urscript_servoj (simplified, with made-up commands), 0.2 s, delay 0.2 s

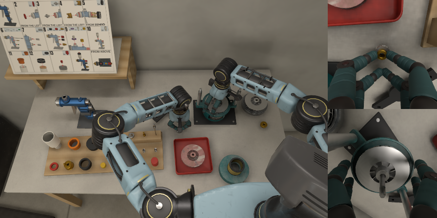R joints 87 -2 -100 50 94 -81 -90, 552 22 94, 0 0 -100, -79 62 0, 112, tips 19 -64 131, 19 66 131, -19 66 131, -19 -66 131. L joints 88 42 -110 96 -94 69 145, 478 184 29, 0 0 -100, 0 100 0, 12, tips 19 13 130, 19 -15 131, -19 -5 130, -19 5 130. Torso joints 650. Base. Camera -10 200 1032, 49 5 -87, 2 -100 -4
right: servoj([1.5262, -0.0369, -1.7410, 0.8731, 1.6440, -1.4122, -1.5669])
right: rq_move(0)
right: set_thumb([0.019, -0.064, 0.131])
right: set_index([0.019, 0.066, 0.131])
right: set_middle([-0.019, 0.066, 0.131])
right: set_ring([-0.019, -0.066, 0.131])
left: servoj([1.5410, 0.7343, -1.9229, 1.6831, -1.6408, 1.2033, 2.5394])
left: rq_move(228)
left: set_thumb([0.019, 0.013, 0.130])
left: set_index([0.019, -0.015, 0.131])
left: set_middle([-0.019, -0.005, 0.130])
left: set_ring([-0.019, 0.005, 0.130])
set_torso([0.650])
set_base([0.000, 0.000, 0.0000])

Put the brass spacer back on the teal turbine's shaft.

right: servoj([1.5953, 0.0044, -1.6990, 0.9284, 1.6663, -1.4816, -1.5565])
right: set_thumb([0.019, -0.072, 0.128])
right: set_index([0.019, 0.072, 0.128])
right: set_middle([-0.019, 0.072, 0.128])
right: set_ring([-0.019, -0.072, 0.128])
left: servoj([1.6714, 0.7812, -1.8426, 1.7599, -1.5399, 1.3583, 2.5220])
left: rq_move(255)
left: set_thumb([0.019, -0.004, 0.122])
left: set_index([0.019, 0.013, 0.116])
left: set_middle([-0.019, 0.019, 0.114])
left: set_ring([-0.019, -0.019, 0.115])
set_base([0.000, 0.000, -0.0002])
